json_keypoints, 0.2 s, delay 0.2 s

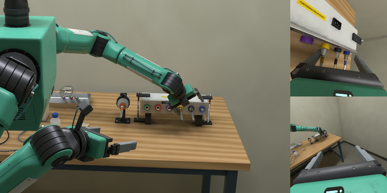R 345 -358 372, 63 74 -24, 76 -65 -1, 110. L 682 544 118, 49 54 -69, 83 -4 56, 110. Base. Camera 348 -1462 883, 6 94 -34, 100 -5 4
{"right": {"points": [269.4, -446.0, 401.7, 296.0, -315.2, 373.2, 394.4, -400.1, 371.7]}, "left": {"points": [623.0, 479.0, 200.3, 735.5, 541.1, 154.4, 627.9, 546.1, 81.6]}, "base": [0.0, 0.0, 0.000]}

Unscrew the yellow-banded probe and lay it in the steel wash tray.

{"right": {"points": [269.0, -445.6, 402.0, 295.6, -314.8, 373.5, 394.0, -399.7, 371.9]}, "left": {"points": [635.4, 477.1, 207.4, 752.6, 538.2, 175.8, 657.7, 543.2, 90.8]}, "base": [-0.7, 0.0, 0.002]}
